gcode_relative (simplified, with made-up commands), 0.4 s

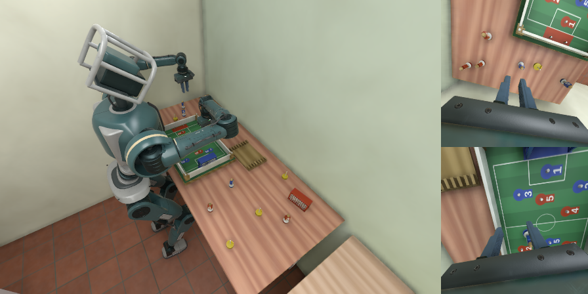R 423 34 114, 0 -2 -100, -100 -9 0, 50. L 459 394 204, 0 -1 -100, -100 -6 0, 19. Base. Camera -17 -766 925, 39 58 -72, 84 -54 1

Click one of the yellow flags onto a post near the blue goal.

T1 G91 G1 X43.8 Y-84.3 Z-0.1 A-2.0 B-0.2 C9.0 S49.6
T2 G91 G1 X0.0 Y0.0 Z0.0 A0.0 B0.0 C0.0 S19.3
